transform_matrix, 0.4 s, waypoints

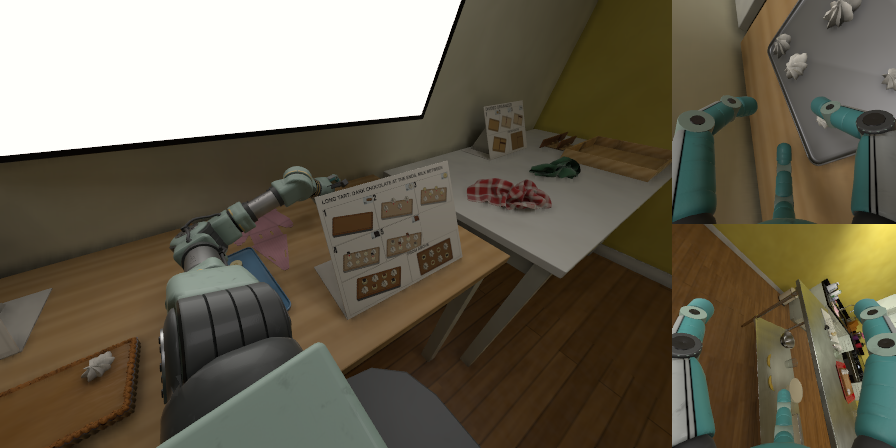R 258 -468 472, 84 -45 -29, -32 -86 40, 142, tips 0 -82 147, 71 41 147, -71 41 147. L 469 676 92, 75 35 -56, 11 -90 -42, 62, tips 0 39 147, 34 -19 146, -34 -20 147. Base. Head 56 37. Camera 71 74 513, 44 66 -61, 83 -56 0
right matrix: 0.430 -0.324 0.843 0.258 0.239 -0.859 -0.453 -0.468 0.871 0.396 -0.291 0.472; gripper: 0.142; thumb: 0.000 -0.082 0.147; index: 0.071 0.041 0.147; middle: -0.071 0.041 0.147
left matrix: 0.652 0.109 0.750 0.469 -0.252 -0.902 0.351 0.676 0.715 -0.418 -0.561 0.092; gripper: 0.062; thumb: 0.000 0.039 0.147; index: 0.034 -0.019 0.146; middle: -0.034 -0.020 0.147
base: 0.000 0.000 0.000
head: 0.981 0.653

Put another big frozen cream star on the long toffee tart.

right matrix: 0.429 -0.324 0.843 0.259 0.238 -0.860 -0.452 -0.469 0.871 0.395 -0.292 0.472
left matrix: 0.695 0.301 0.653 0.525 -0.100 -0.859 0.502 0.678 0.712 -0.414 -0.566 0.091; gripper: 0.065; thumb: 0.000 0.040 0.147; index: 0.035 -0.020 0.146; middle: -0.035 -0.020 0.147
